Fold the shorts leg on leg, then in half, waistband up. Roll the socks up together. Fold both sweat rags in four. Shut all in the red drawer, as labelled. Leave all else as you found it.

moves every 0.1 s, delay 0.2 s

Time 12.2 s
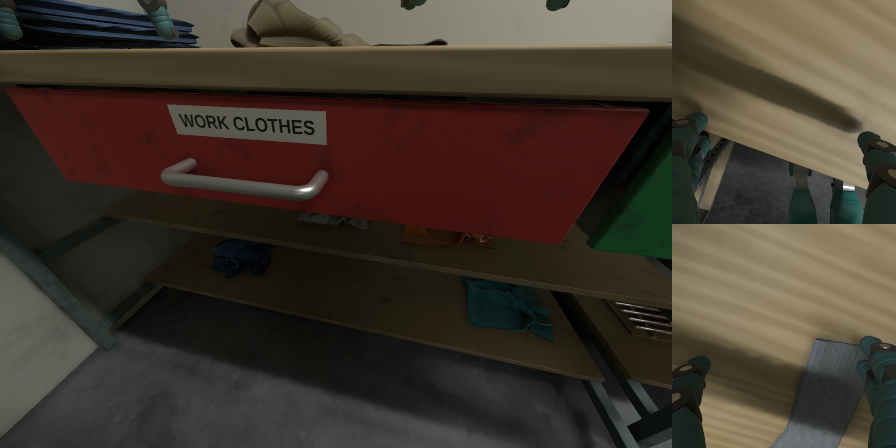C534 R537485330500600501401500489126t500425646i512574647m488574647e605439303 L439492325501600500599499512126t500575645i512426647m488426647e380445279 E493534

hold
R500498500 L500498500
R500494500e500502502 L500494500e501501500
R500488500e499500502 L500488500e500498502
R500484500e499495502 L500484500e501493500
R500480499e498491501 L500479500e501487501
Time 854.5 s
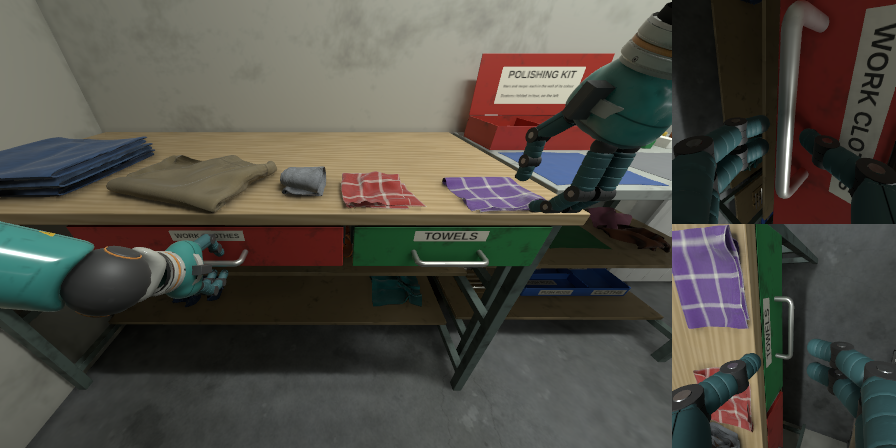C533 R570537326498593537505537407040t500471645i512528646m488528647e620449261 L440589342500562579500421562026t500522646i512479647m488479646e394502265 E500533

Lt500494500i500505500m500505500
hold
Li500506500
Lt500494500i500506500m500505500
Lt500495500i500506500m500505500
Lt500495500i500506500m500505500
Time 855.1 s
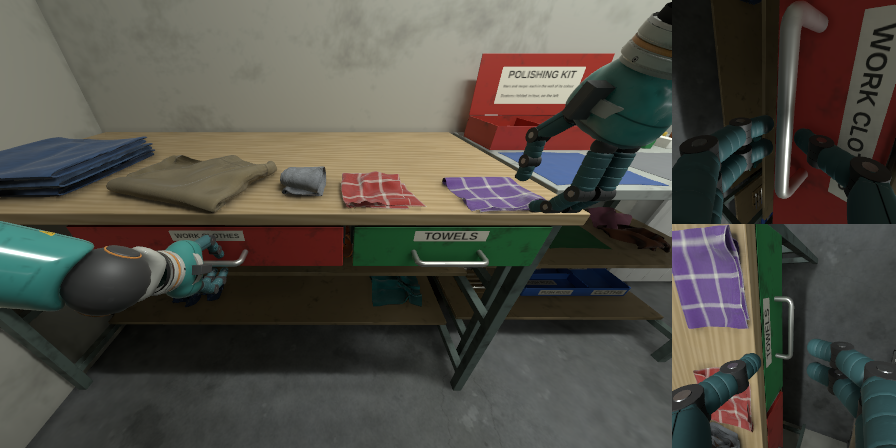C533 R570537326498593537505537407040t500471645i512528646m488528647e620449261 L440589342500562579500421562016t500517646i512484647m488483646e394502265 E500533

Lt500494500i500506500m500505500
Lt500495500i500506500m500505500
Lt500495500i500506500m500505500
Lt500496500m500505500
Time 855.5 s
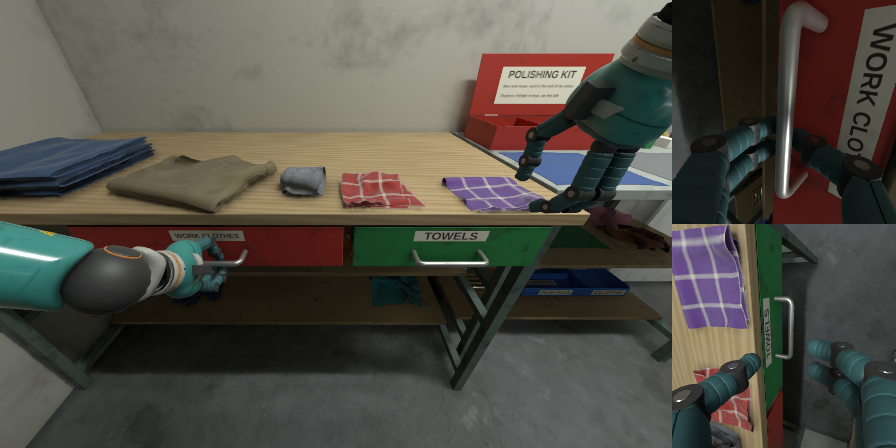C533 R570537326498593537505537407040t500471645i512528646m488528647e620449261 L440589342500562579500421562004t500511646i512490647m488489647e394502265 E500533

Lt500497499i500503499m500502499
Lt500488494i500509495m500509496
Lt500478486i500517490m500516491
Lt500471480i500523486m500521488
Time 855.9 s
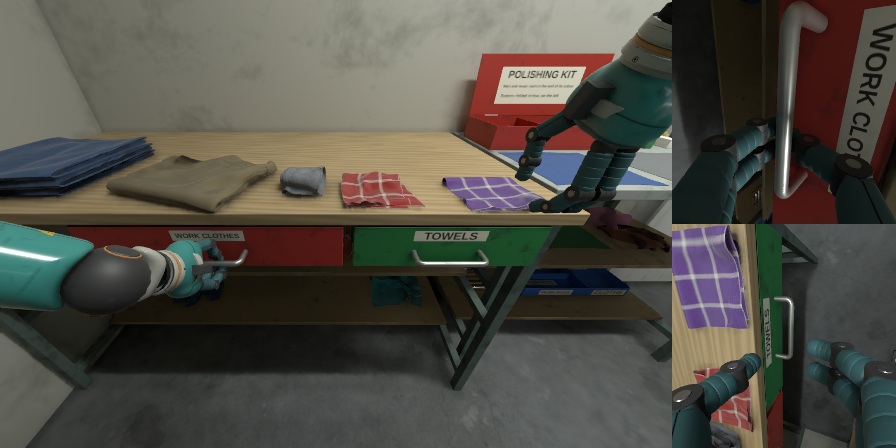C533 R570537326498593537505537407040t500471645i512528646m488528647e620449261 L440589342500562579500421562000t500507646i512495647m488494647e394502265 E500533

Lt500473481i500521488
hold
hold
hold
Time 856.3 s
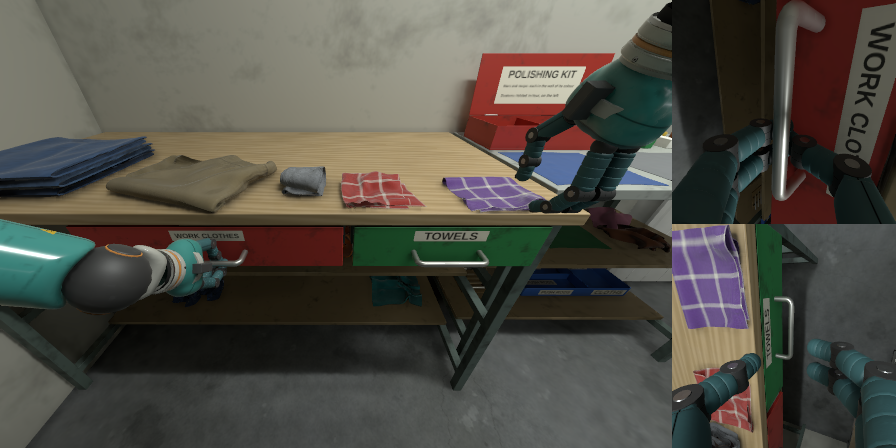C533 R570537326498593537505537407040t500471645i512528646m488528647e620449261 L440588343500561579500421561000t500502643i512500644m488499644e394502265 E500533

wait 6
L500501496
L500501495
L500501493
L500501491
L500502488
L501502485499499501500
L501502483
L501502482
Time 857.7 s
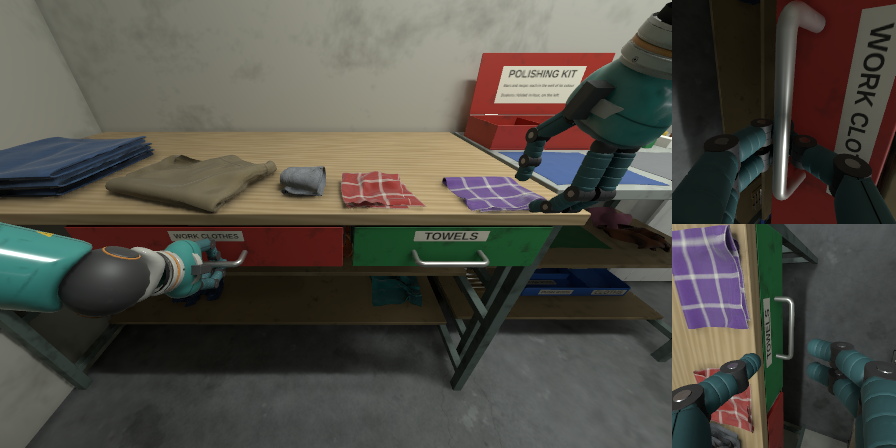C533 R570537326498593537505537407040t500471645i512528646m488528647e620448260 L440588342500561579500421561000t500503643i512500644m488499644e394502265 E500533

L500502481
L500502480
L501502478e494499495
L501502476e493499495
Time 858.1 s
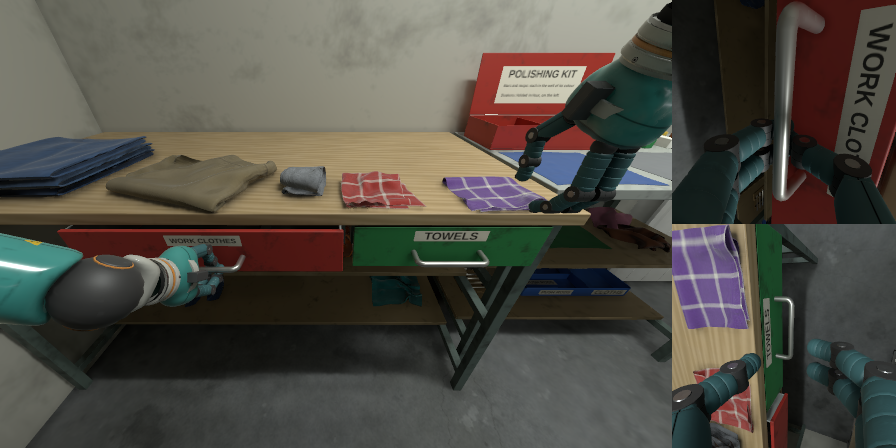C533 R570537326498593537505537407040t500471645i512528646m488528647e620449260 L440588338499561579500421561000t500503643i512500645m488499644e393502264 E500533

L500502475e492500493
L500502474
L501502473
L501502471
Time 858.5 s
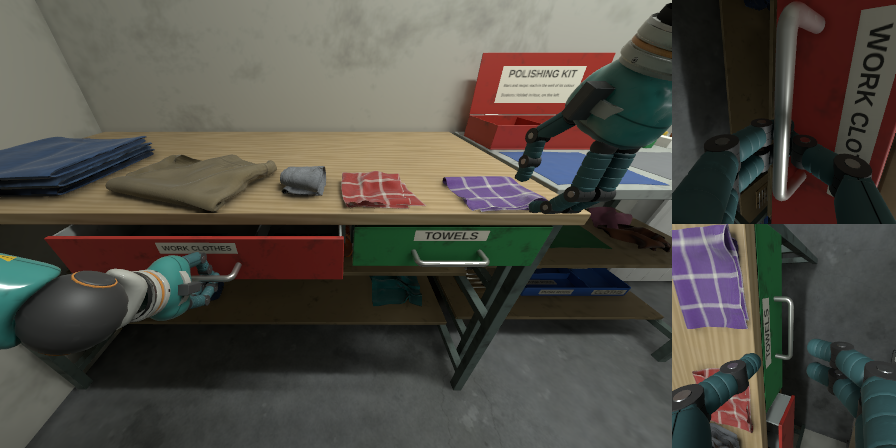C533 R570537326498593537505537407040t500471645i512528646m488528647e620449261 L440588331499561579500421561000t500503643i512500645m488499644e391502262 E500533

L501502469
L501502468
L501502467
L501502466
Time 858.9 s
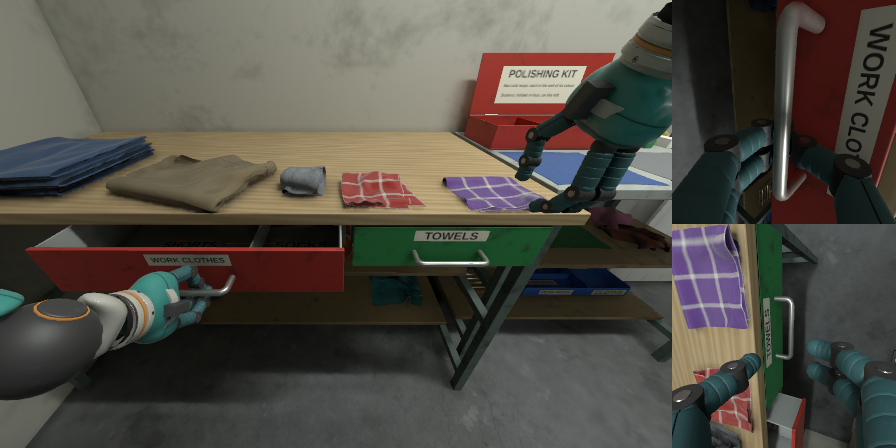C533 R570537326498593537505537407040t500471645i512528646m488528647e620448260 L440588323498561579500421561000t500503643i512500645m488500644e388503259 E500533

L501502465
L501502464
L501502468
L501502474
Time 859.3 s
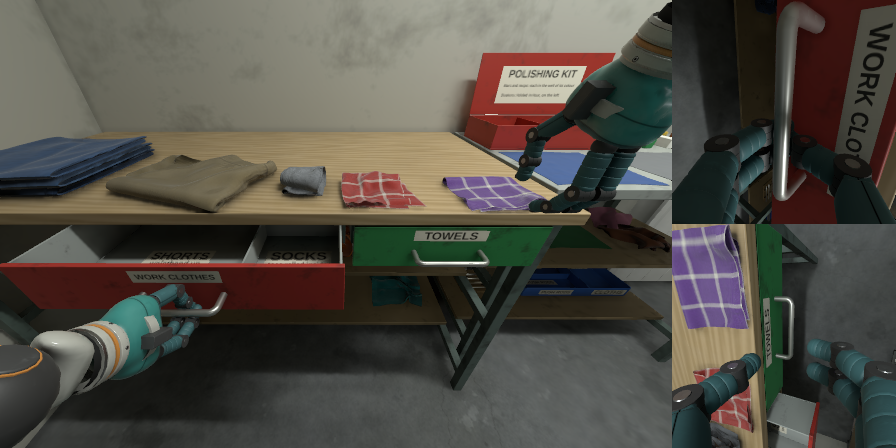C533 R570537326498593537505537407040t500471645i512528646m488528647e620448260 L440588312498561579500421561000t500503643i512500644m488500644e385504255 E500533

L501501482
hold
hold
hold
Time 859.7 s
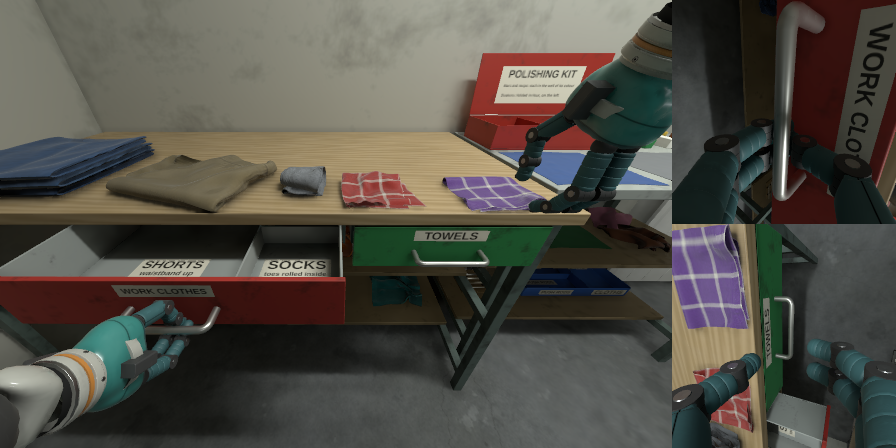C533 R570537326498593537505537407040t500471645i512528646m488528647e620448261 L440588306499561579500421561000t500503643i512500645m488500644e383505252 E500533

L500502492
L498502492 B500498500
L495502492 B499495500
L492502492 B499492500
L490502492 B499490500
L488502493 B499488500
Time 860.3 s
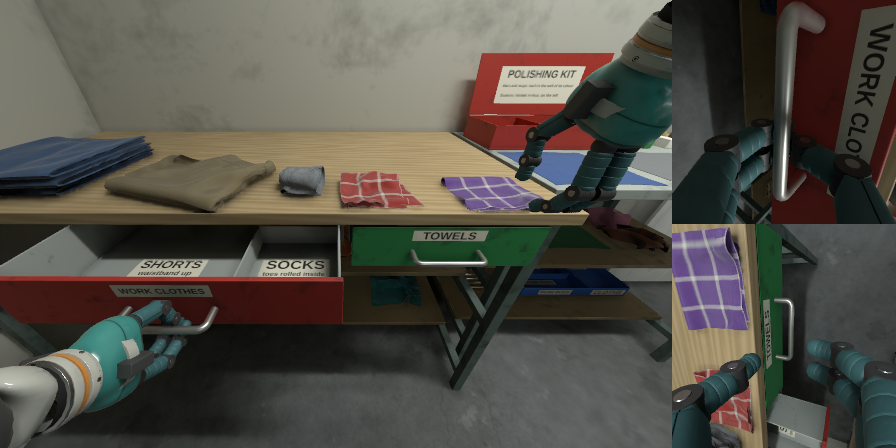C533 R570537326498593537505537407040t500471645i512528646m488528647e621448260 L440588306499561579500421561000t500503643i512500644m488500643e383505251 E500533

L487502493e493492495 B499487500
L486502493e493492495 B498486500
L485502493e492492493 B498485500
L484502493e491493492 B498485500
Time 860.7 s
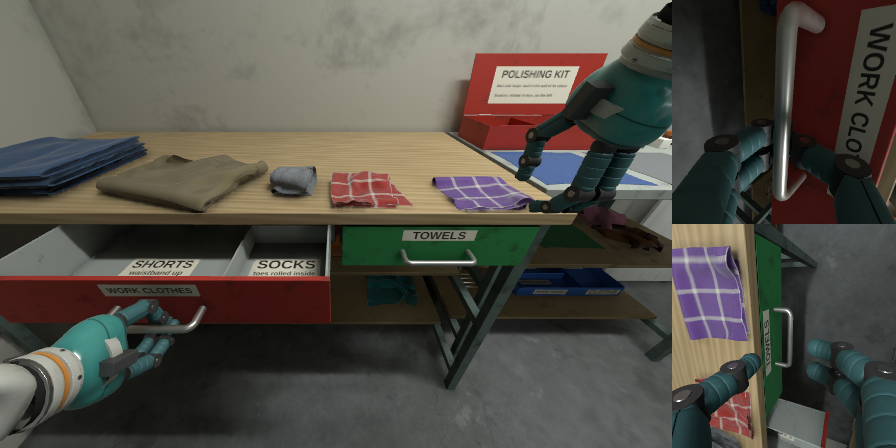C533 R568534326499593537504537407040t500471645i512528646m488528647e617446260 L431586307499561579500421561000t500503643i512500644m488500643e377500251 E500533

L485502493e492494492 B499485500
L486502492e492494493 B499486500
L487502492 B499488500
L489502492 B499490500
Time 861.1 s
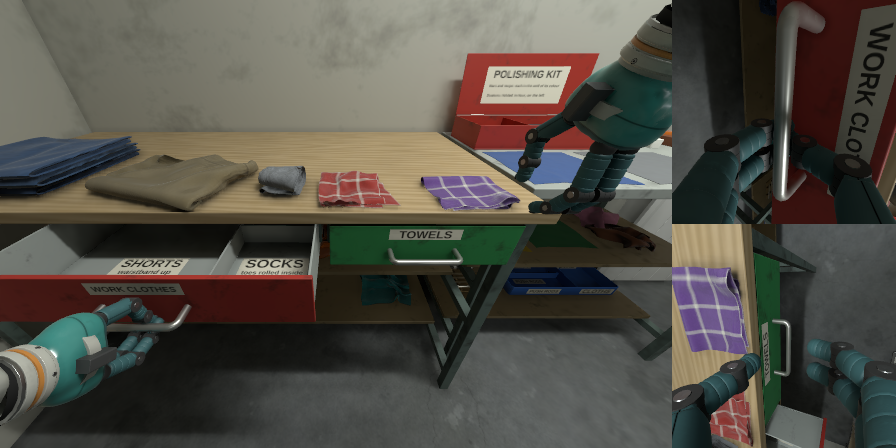C533 R570532326498593537504537407040t500471645i512528646m488528647e619444260 L427584307499561579500421561000t500503643i512500644m488500643e376494248 E500533

L491502492 B499491500
L493502492 B499493500
L496502492 B499496500
hold
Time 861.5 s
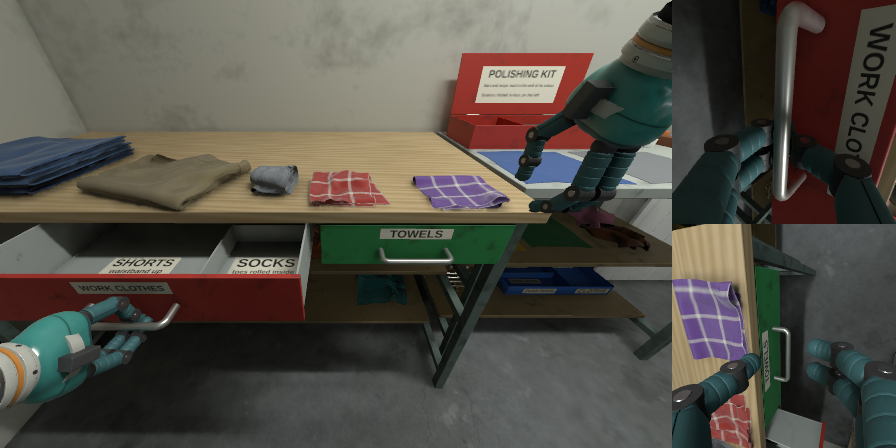C533 R568535327498593537504537407040t500471645i512528646m488528647e618446261 L421586309499561579500421561000t500503643i512500644m488500643e373494248 E500533

hold
hold
hold
L500499499500500500500
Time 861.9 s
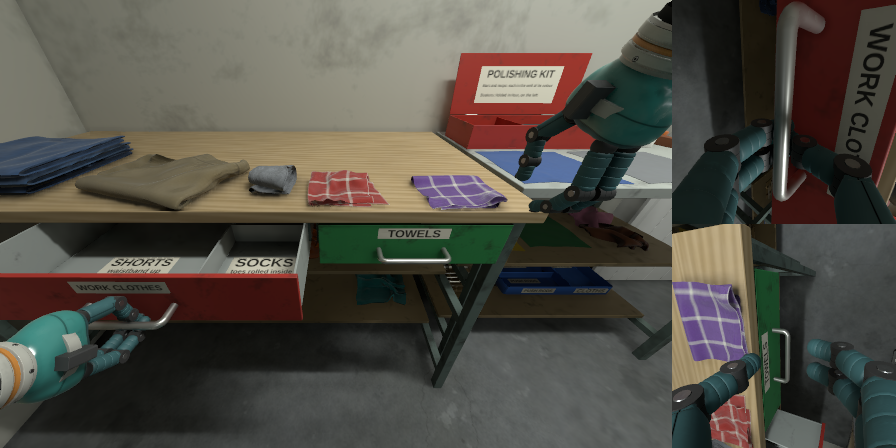C533 R568535327498593537504537407040t500471645i512528646m488528647e618446261 L420586309499561579500421561000t500503643i512500644m488500643e373494248 E500533

L500499495
L500499489
L500500481
L500500473
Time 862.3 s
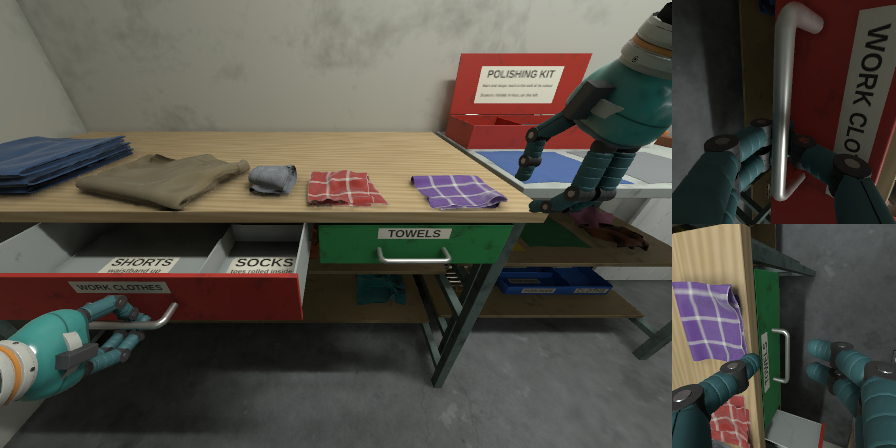C533 R568535327499593537504537407040t500471645i512528646m488528647e618446261 L420585310499561579500421561000t500502643i512500645m488499644e373494248 E500533

L500500469
L501501470
L501500471
L500501470
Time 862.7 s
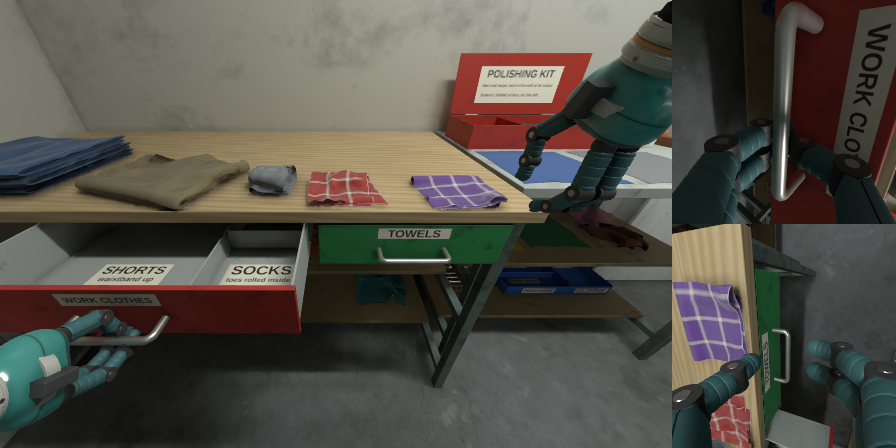C533 R568534327498593537504537407040t500471645i512528646m488528647e618446260 L420586302499561580500420561000t500502643i512500645m488499644e371495245 E500533

L500501469
L501501469
L501500470i500519488
L501501471499501499500e496499491
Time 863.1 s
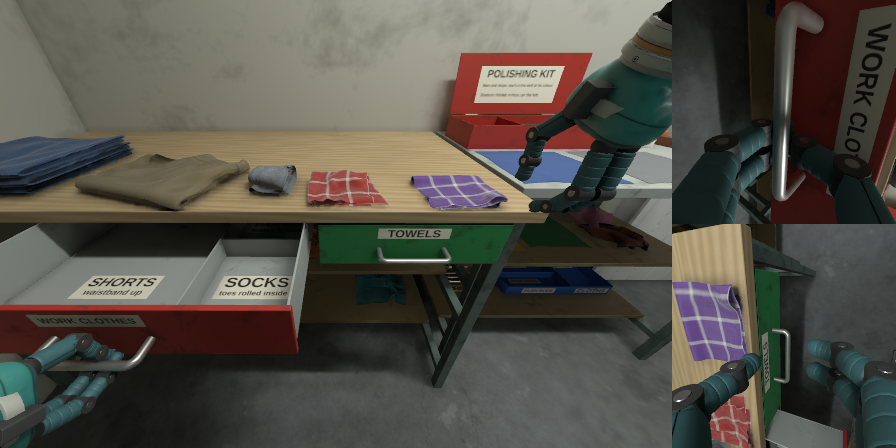C533 R568535327498593537504537407040t500471645i512528646m488528647e618446260 L420586294499560580500420560000t500502643i512500645m488499644e369495241 E500533

L501501475e497499493
L501501479
L501501484
hold
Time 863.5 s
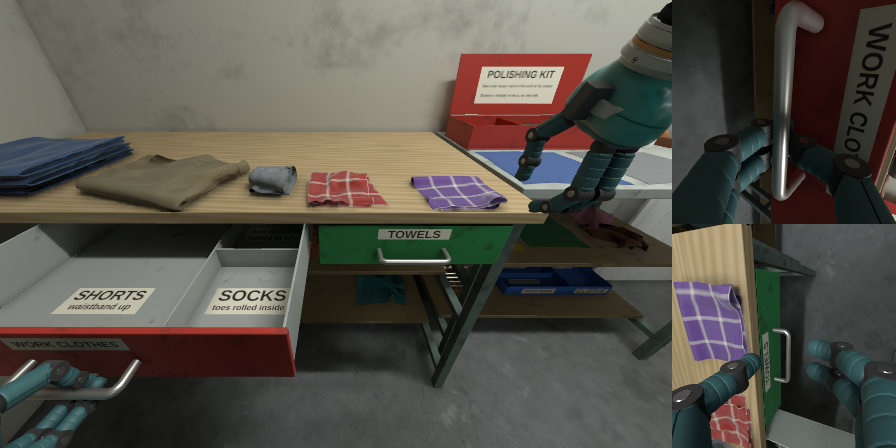C533 R569533325498593537504537407040t500471645i512528646m488528647e619444259 L421584284500560580500420560000t500502643i512500645m488500644e370494235 E500533

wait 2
L501500490
L501500487
L501501485
L501501485
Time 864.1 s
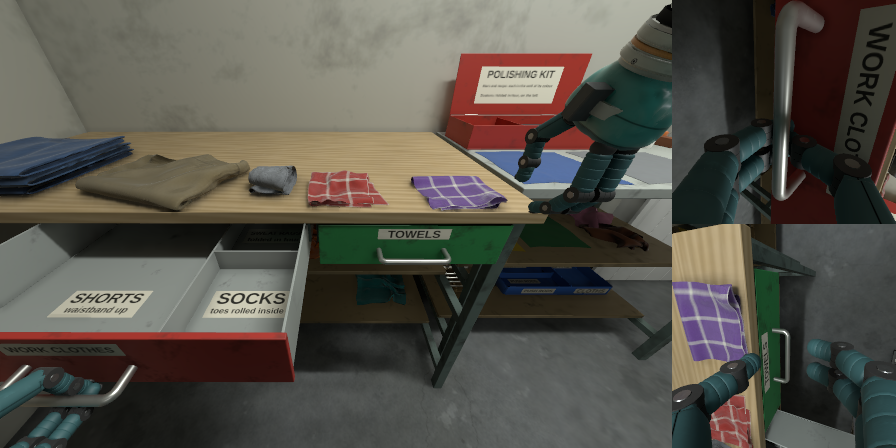C533 R569533325498593537504537407040t500471645i512528646m488528647e619444259 L421584283500560580500420560000t500502643i512500645m488499644e370494235 E500533

L501500485498500500500
L501500484
L501501484
L501501484
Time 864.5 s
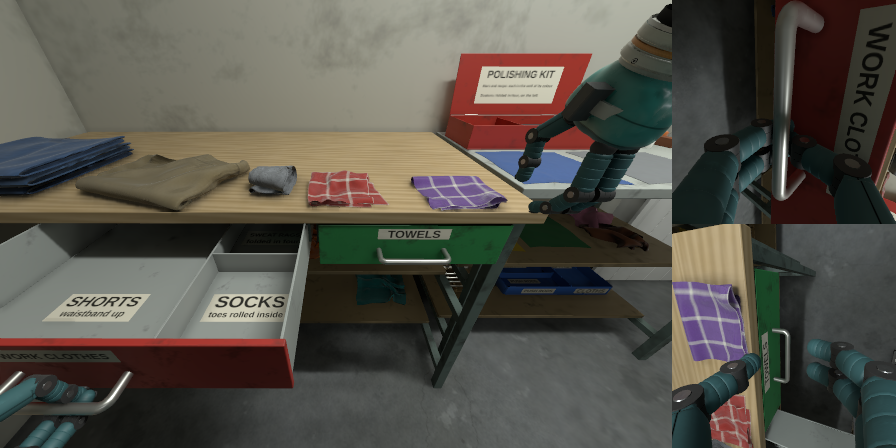C533 R569533325498593537504537407040t500471645i512528646m488528647e619444259 L421584281500561579500421561000t500502643i512500645m488499644e369494234 E500533

L501500485
L501500485
L501501485
L501501485
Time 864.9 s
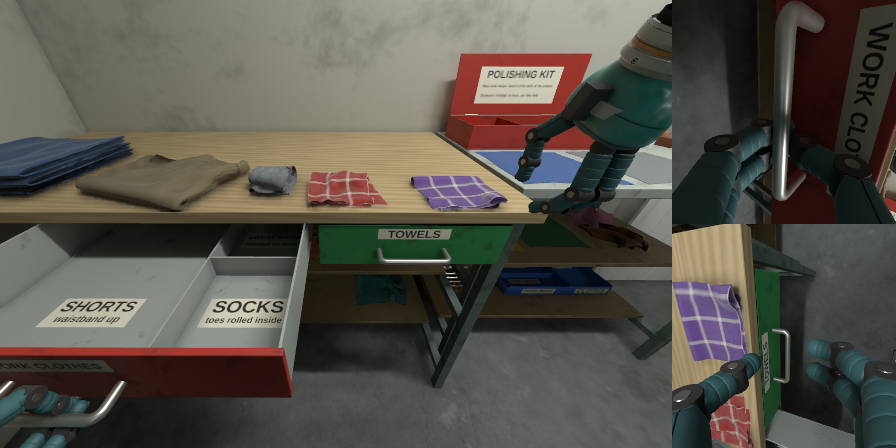C533 R569533325498593537504537407040t500471645i512528646m488528647e619444259 L421584278500561579500421561000t500502643i512500645m488499644e369494233 E500533

L501500484
L501500484
L501501485
L501500485
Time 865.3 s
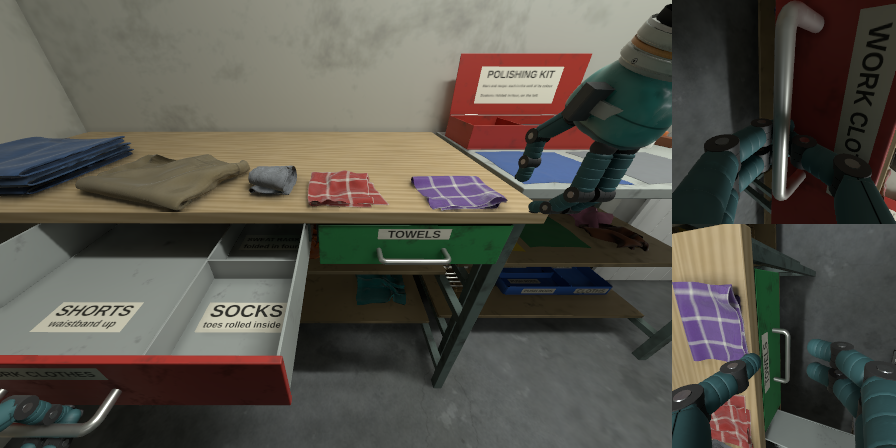C533 R569533325498593537504537407040t500471645i512528646m488528647e619444259 L421584276500561579500421561000t500502643i512500645m488499644e369495232 E500533

L501500485
L501501485
L501500485
L501500484
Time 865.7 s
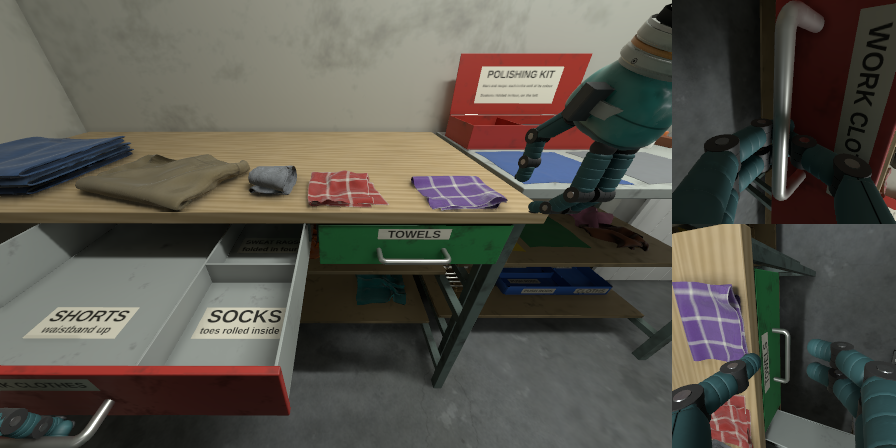C533 R569533325498593537504537407040t500471645i512528646m488528647e619444259 L421584273500561579500421561000t500502643i512500645m488499644e368495230 E500533

L501500485
L501500485
L501500485
L501500485498500499500
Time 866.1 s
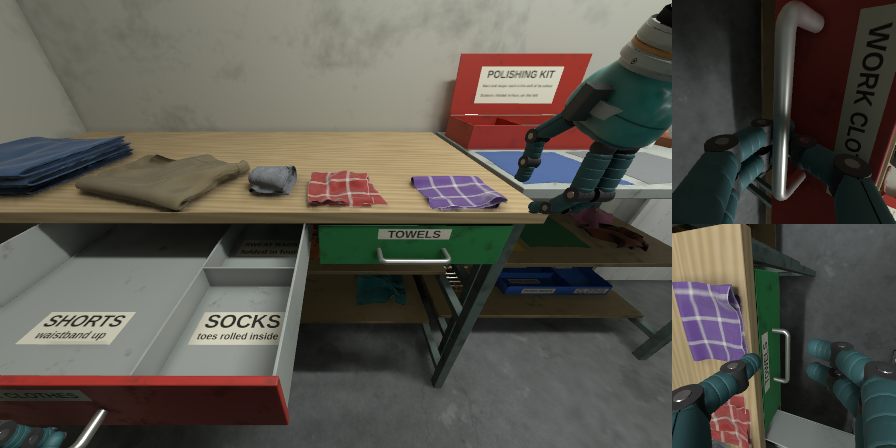C533 R569533325498593537504537407040t500471645i512528646m488528647e619444259 L421584270500561579500421561000t500502643i512500645m488499644e368496229 E500533

L501500485
L501500484
L501500484
L501500484
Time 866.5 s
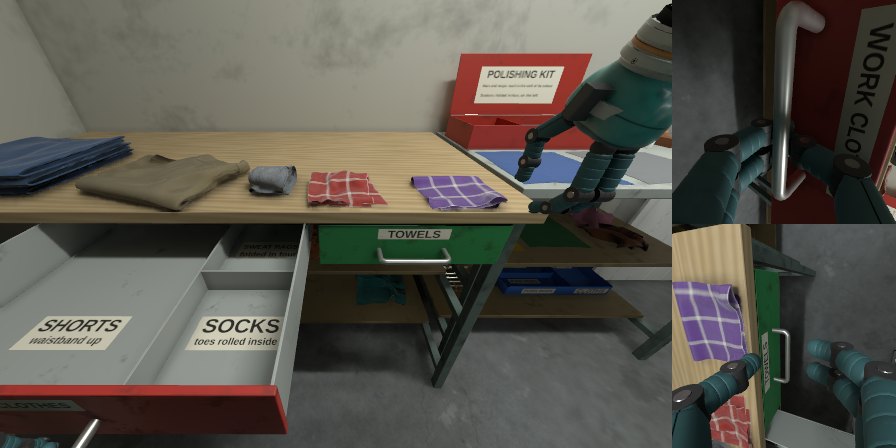C533 R569533325498593537504537407040t500471645i512528646m488528647e619444259 L421584268500562579500421562000t500502643i512500645m488499644e368496228 E500533

L501500485
L501500485
L501500485
L501500484
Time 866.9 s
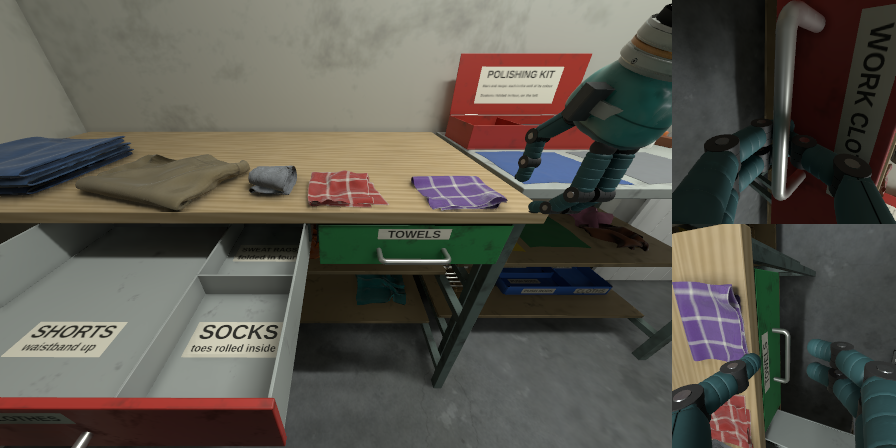C533 R569533325498593537504537407040t500471645i512528646m488528647e619444259 L421584266500562579500421562000t500502643i512500645m488499644e367496227 E500533

L501500484e500502498
L501500485
L501500486
L501500485
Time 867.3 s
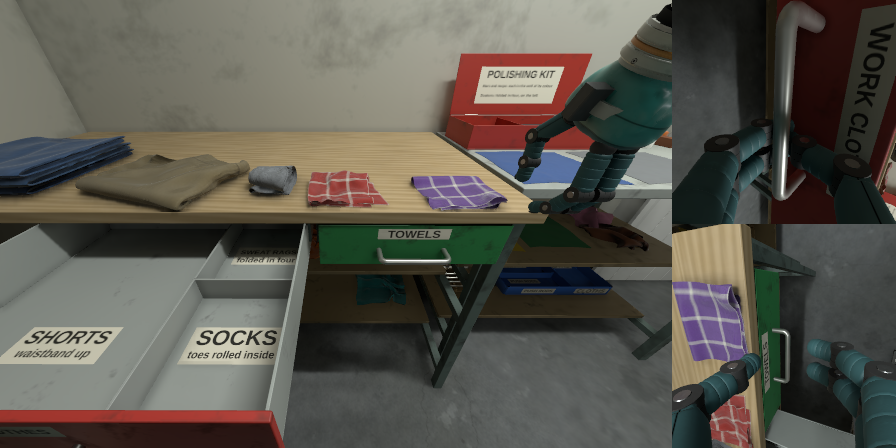C533 R569533325498593537504537407040t500471645i512528646m488528647e619444259 L421584263500562579500421562000t500502643i512500645m488499644e367496226 E500533

L501500484
L501500484
L501500485
L501500485
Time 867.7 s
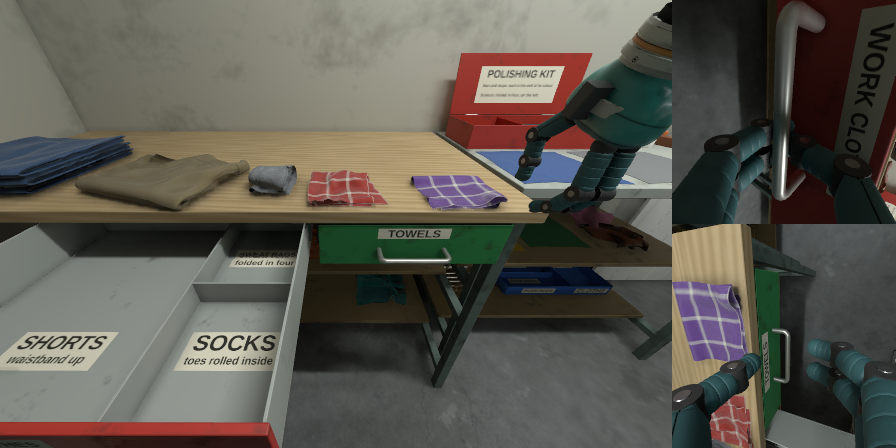C533 R568535327498593537504537407040t500471645i512528646m488528647e618446260 L420585263500562579500421562000t500502643i512500645m488499644e366499228 E500533

L501500485
L501500484
L501500485
L501500485
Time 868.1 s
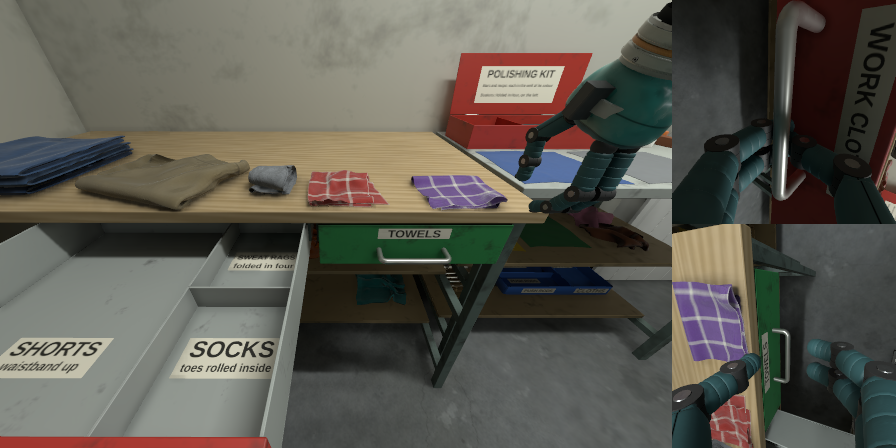C533 R568535327498593537504537407040t500471645i512528646m488528647e618446260 L420585260500562579500421562000t500502643i512500645m488499644e365499226 E500533

L501500485
L501500485
L501500487
hold
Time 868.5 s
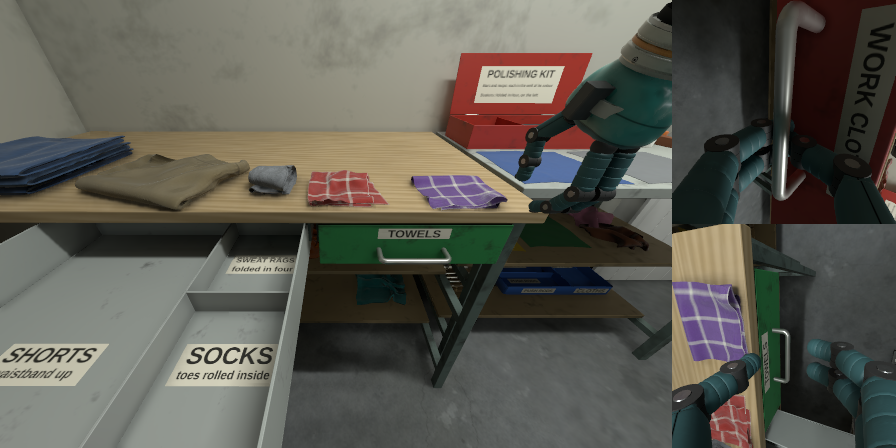C533 R568535327498593537504537407040t500471645i512528646m488528647e618446260 L420585257500562579500421562000t500502643i512500645m488499644e365500225 E500533

hold
L501500490
L501500488
L501500486
L501500485
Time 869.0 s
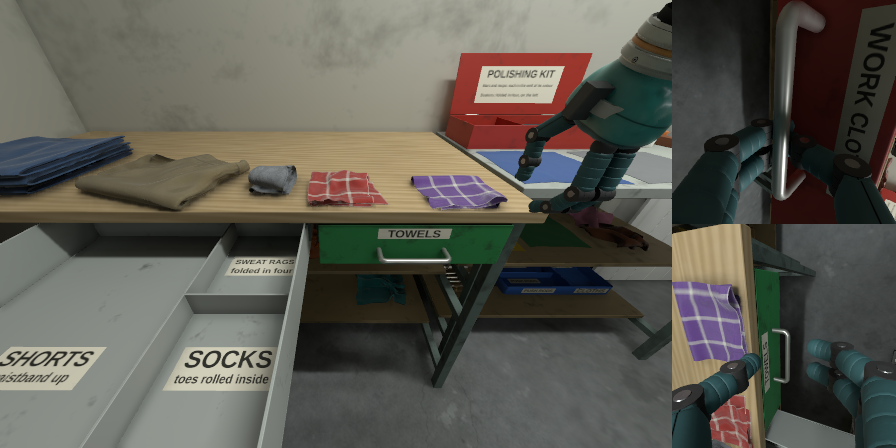C533 R568535327498593537504537407040t500471645i512528646m488528647e618446260 L420585257500562579500421562000t500502643i512500645m488499644e365500224 E500533

L501500485
L501500485
L501500485
L501500484
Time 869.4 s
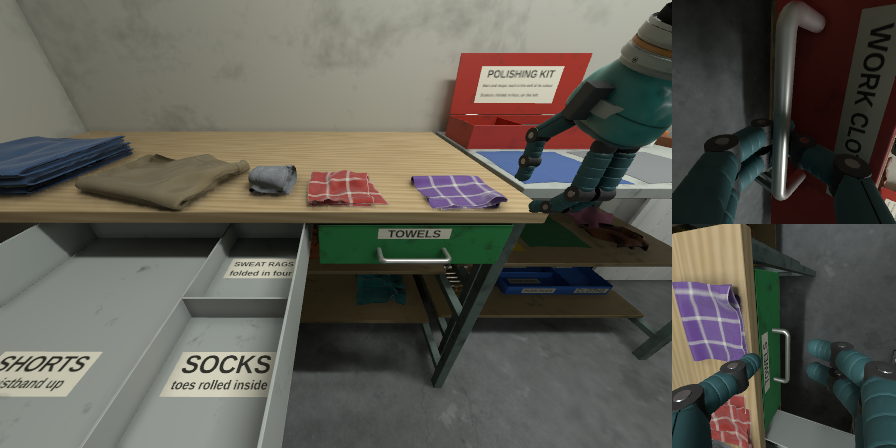C533 R568535327498593537504537407040t500471645i512528646m488528647e618446261 L420585255500562579500421562000t500502643i512500645m488499644e365500224 E500533

L501500484
L501500485
L501500485
L501500485
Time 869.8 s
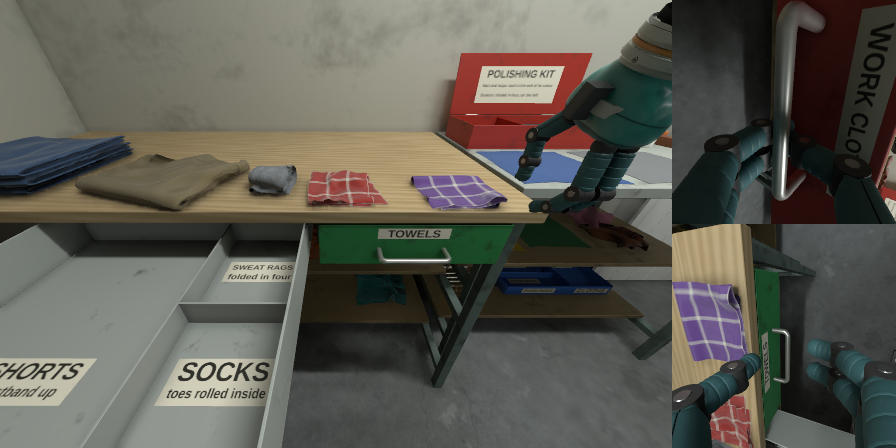C533 R568535327498593537504537407040t500471645i512528646m488528647e618446260 L420585252500562579500421562000t500502643i512500645m488499644e365501222 E500533

L502500484
L502500485
L501500485
L502500485
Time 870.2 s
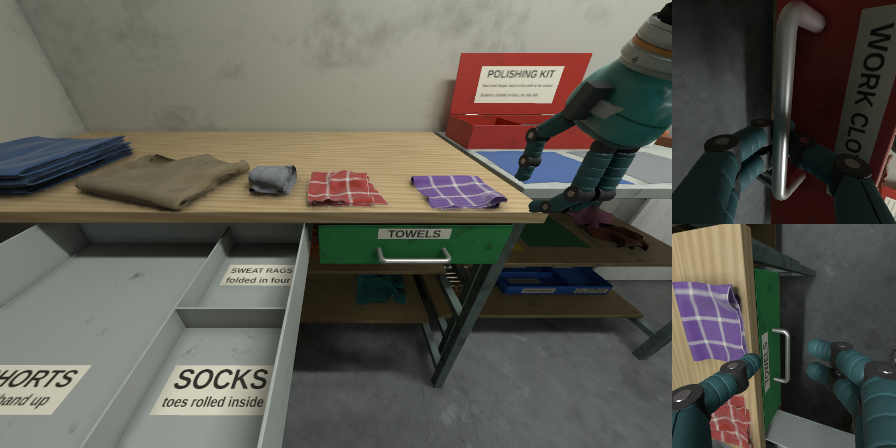C533 R568535327498593537504537407040t500471645i512528646m488528647e618446260 L420585250500562579500421562000t500502643i512500645m488499644e365501221 E500533

L502500485
L502500484
L502500484
L502500485e501503498
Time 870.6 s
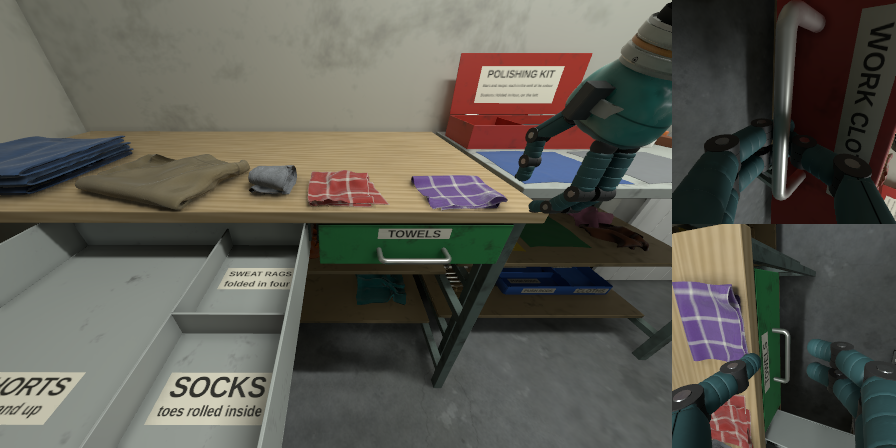C533 R568535327498593537504537407040t500471645i512528646m488528647e618446260 L420585247500562579500421562000t500502643i512500645m488499644e365502220 E500533

L502500485
L502500485
L502500485
L502500485
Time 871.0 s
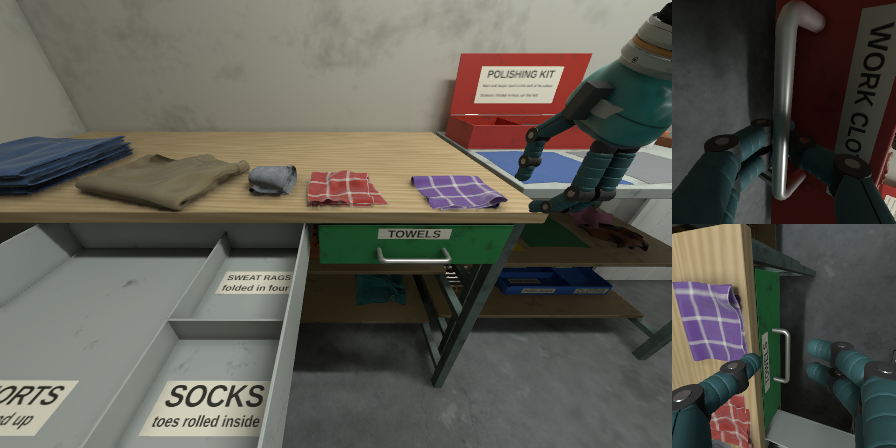C533 R568535327499593537504537407040t500471645i512528646m488528647e618446260 L420586245500561579500421561000t500502643i512500645m488499644e365503219 E500533

L502500483498500500500
L502500482t500474482
L500500499500500500500
L501500499499500500500
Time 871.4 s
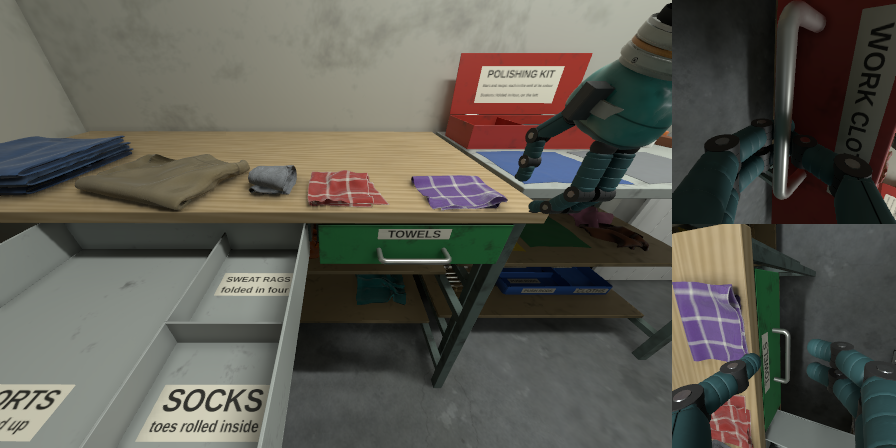C533 R568535327499593537504537407040t500471645i512528646m488528647e618446260 L420586243500561579500421561000t500503644i512501644m488500644e365503218 E500533

L501499497
hold
hold
hold
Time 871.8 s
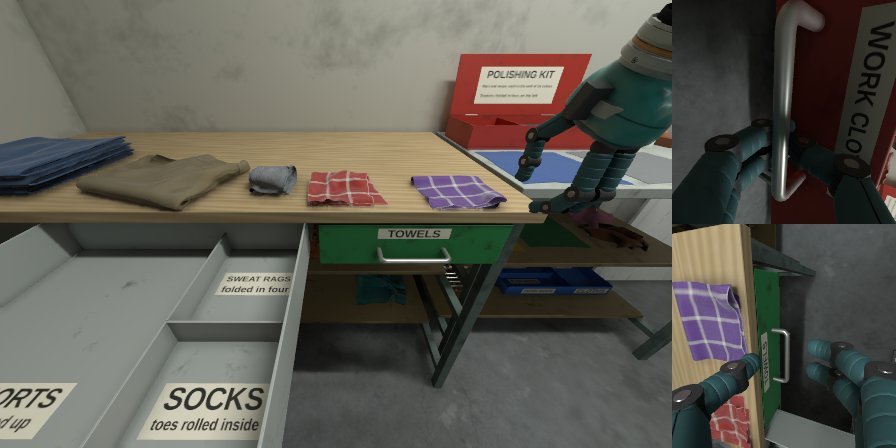C533 R568535327498593537504537407040t500471645i512528646m488528647e618446261 L420586244500562579500421562000t500502643i512501644m488500643e365503219 E500533

L500500499500500500500
hold
hold
hold
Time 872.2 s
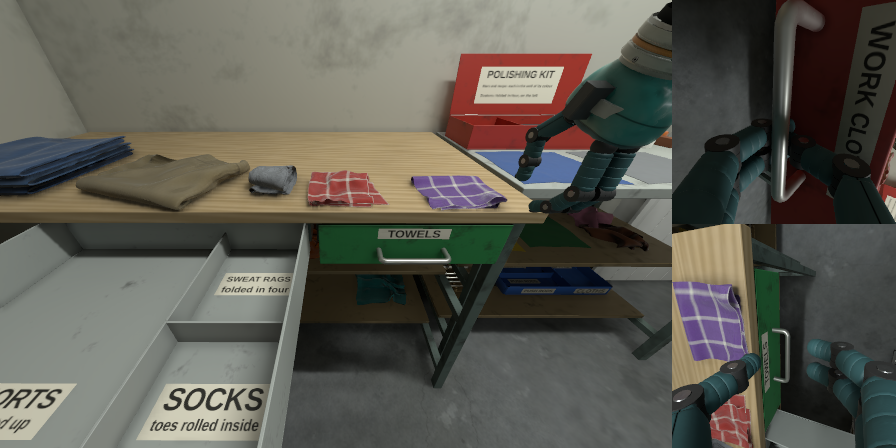C533 R569532325498593537504537407040t500471645i512528646m488528647e619444259 L421584242500562579500421562000t500501643i512501644m488500643e367501217 E500533

L500500500
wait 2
Lt500477483i500518489
Lt500478484i500516490m500514491
Lt500492495i500504497m500503498
Lt500507502i500492502m500493503
Lt500516502i500484502m500484503
Lt500523502i500478502m500478503
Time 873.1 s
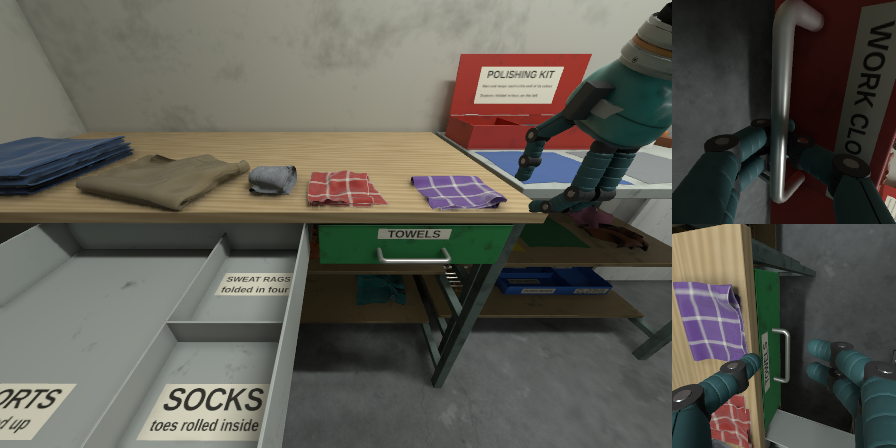C533 R569532325498593537504537407040t500471645i512528646m488528647e619444259 L421584243500562579500421562000t500501643i512500644m488499644e367500217 E500533

Lt500518501m500482502
hold
Li500496500
Lt500505501
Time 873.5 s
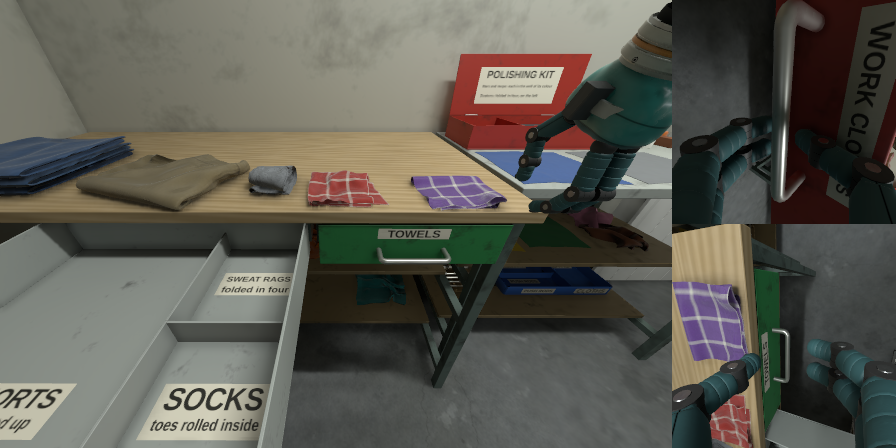C533 R569532325498593537504537407040t500471645i512528646m488528647e619444259 L421584242500562578500422562022t500520644i512481647m488480647e367500217 E500533

Lt500505502m500500499
hold
Lt500505503m500501500
Li500501500m500501500
hold
Lt500506502
hold
Lt500507502
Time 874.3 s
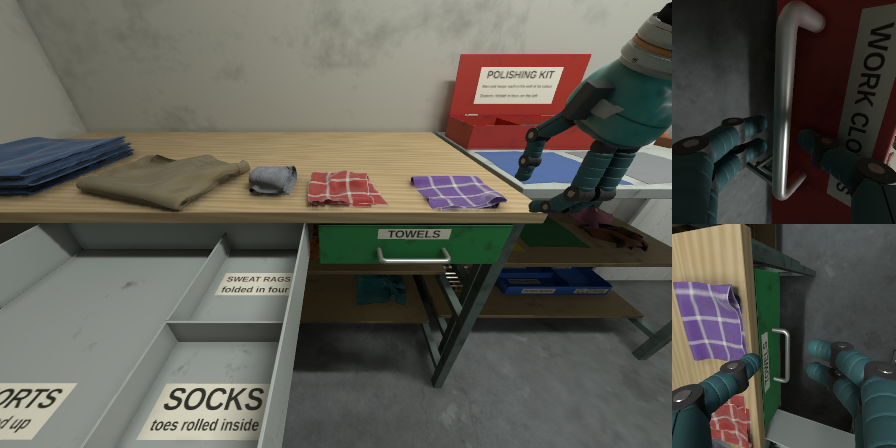C533 R569532325498593537504537407040t500471645i512528646m488528647e619444259 L421584242500562579500421562026t500521645i512478647m488478647e367501217 E500533

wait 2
L501500497t500508502
L502498492501500499500
L501497488502500499500
R500501501 L500495487504500500500t500499500
L500493488504500500500t500496499
